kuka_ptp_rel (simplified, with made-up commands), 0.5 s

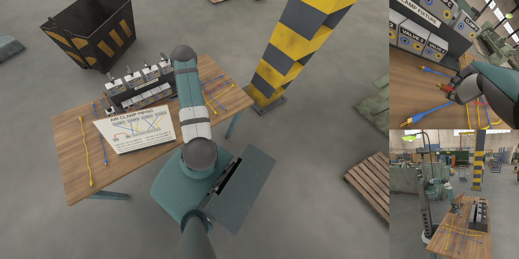R joints 42 69 94 -20 5, 511 -380 919, 4 3 -100, 70 -72 1, 9, tips 15 32 124, 22 56 126, 5 57 125. Torso joints 880. Base. Head -51 63. Camera -20 123 1811, 28 -35 -89, -78 -62 0

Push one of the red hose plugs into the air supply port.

PTP_REL {A1 3.60, A2 -16.51, A3 6.02, A4 9.60, A5 -0.28}
GRIP(0.0)
